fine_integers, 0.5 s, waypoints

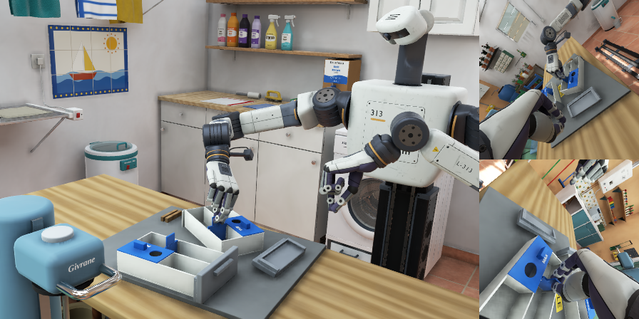R 552 -266 87, 31 -7 -95, 41 91 7, 0, tips 15 38 125, 24 51 126, 6 52 126, -10 43 55, -22 42 50. L 516 24 186, 20 -10 -97, -16 98 -13, 0, tips 11 -42 122, 19 -51 125, 6 -43 68, -10 -41 60, -22 -40 54. Base. Camera 1386 418 541, -77 -58 -27, -61 79 4
55245,-26560,8731,6104,27505,51,0,1523,3809,12451,2426,5130,12592,628,5247,12556,-1010,4321,5550,-2198,4184,5047,51636,2415,18574,-2508,29310,-1720,0,1113,-4230,12249,1922,-5063,12543,611,-4330,6772,-1003,-4090,6011,-2178,-4038,5440,0,0,0

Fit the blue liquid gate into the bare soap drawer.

55199,-26616,8215,6167,27436,55,0,1593,4274,12290,2327,4788,12495,627,4996,12453,-1024,4350,5534,-2138,4135,5094,51630,2423,18575,-2507,29310,-1721,48,1320,-4369,12167,1904,-4923,12454,609,-4331,6762,-1013,-4072,5959,-2143,-4050,5438,1,9,0
